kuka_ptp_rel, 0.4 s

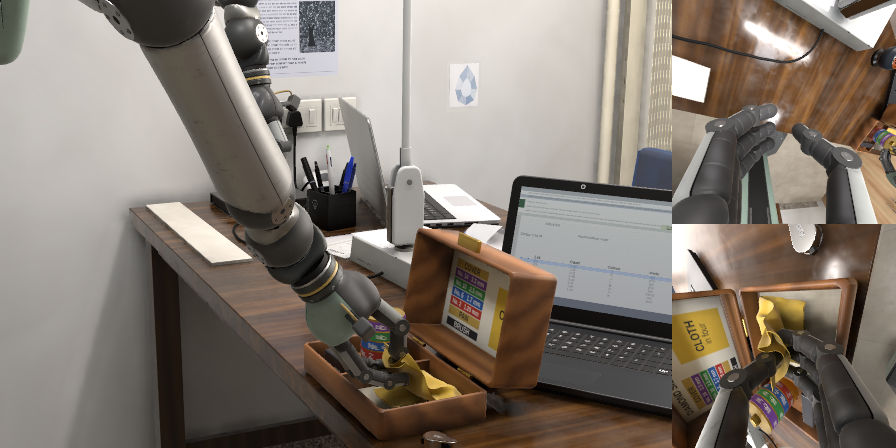R joints 66 64 -123 104 3 -33 -83, 518 -336 59, 61 7 -79, -79 -8 -61, 0, tips 0 -8 146, 23 1 146, 0 9 149, -23 0 146. L joints 94 55 -116 108 -53 -1 -105, 508 244 191, 11 -24 -97, 41 -87 26, 18, tips 0 18 145, 23 -17 147, 0 -17 147, -23 -17 147. Torso joints 837. Base. Camera 113 -1430 529, 28 93 -24, 96 -29 0

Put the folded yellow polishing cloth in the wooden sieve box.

R: PTP_REL {A1 -5.01, A2 0.46, A3 0.47, A4 -0.36, A5 11.62, A6 0.09, A7 -6.85}
L: PTP_REL {A1 -0.19, A2 -0.10, A3 -0.05, A4 -0.17, A5 0.18, A6 -0.07, A7 -0.09}
L: GRIP(17.7)
SET_torso({t1 1.6})
